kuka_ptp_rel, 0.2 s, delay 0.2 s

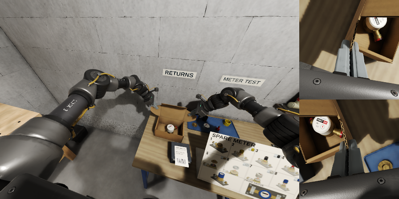R joints 78 23 -80 56 -63 13 -134, 688 -141 193, 15 56 -82, 97 -25 0, 2. L joints 93 16 -123 57 -28 37 -110, 698 109 192, 9 -57 -82, -99 -16 1, 2. Torso joints 846. Base. Head 14 39. Camera 134 22 733, 75 19 -63, 25 -97 0

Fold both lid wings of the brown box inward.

R: PTP_REL {A1 -1.90, A2 2.02, A3 2.50, A4 6.05, A5 1.34, A6 -5.79, A7 7.03}
R: GRIP(0.0)
L: PTP_REL {A1 -0.07, A2 2.05, A3 2.27, A4 4.88, A5 -0.64, A6 -6.59, A7 4.37}
L: GRIP(0.4)
